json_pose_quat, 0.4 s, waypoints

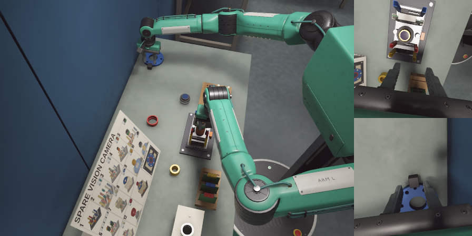R 607 -676 59, 0 1 -100, 92 -40 0, 42. L 450 -151 174, 0 -3 -100, -91 41 -1, 52. Base. Camera 724 383 1115, -14 -54 -83, -98 21 3
{"right": {"position": [0.607, -0.676, 0.059], "rotation": [0.003, -0.837, -0.548, -0.003], "gripper": 0.042}, "left": {"position": [0.450, -0.151, 0.174], "rotation": [0.009, 0.542, -0.840, 0.011], "gripper": 0.052}, "base": [0.000, 0.000, 0.000]}

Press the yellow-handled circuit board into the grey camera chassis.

{"right": {"position": [0.606, -0.676, 0.059]}, "left": {"position": [0.470, 0.010, 0.141], "rotation": [0.000, 0.544, -0.839, 0.004]}}
